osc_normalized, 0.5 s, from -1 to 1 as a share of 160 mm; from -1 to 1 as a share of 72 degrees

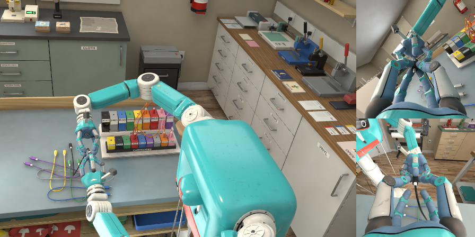R 434 -312 226, -8 93 -35, 73 -19 -66, 33, tips 0 -23 123, 23 0 123, 0 23 123, -23 0 123. L 431 -278 217, 9 -96 25, -100 -9 0, 7, tips 0 11 123, 14 0 122, 0 -10 123, -8 0 123. Base. Camera 459 746 1123, -26 -78 -56, -96 23 12

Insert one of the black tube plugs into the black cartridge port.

[-0.003, 0.046, -0.017, 0.060, 0.004, -0.002, 0.70, 0.000, 0.049, -0.004, -0.051, 0.000, 0.000, 0.000, -0.051, 0.001, 0.052, 0.000, 0.001, 0.000, 0.000, 0.000, 0.000, 0.000, 0.000, 1.00, 0.000, 0.000, 0.000, 0.000, 0.000, 0.000, 0.000, 0.000, 0.000, 0.000, 0.000, 0.000, 0.000, 0.000, 0.000]
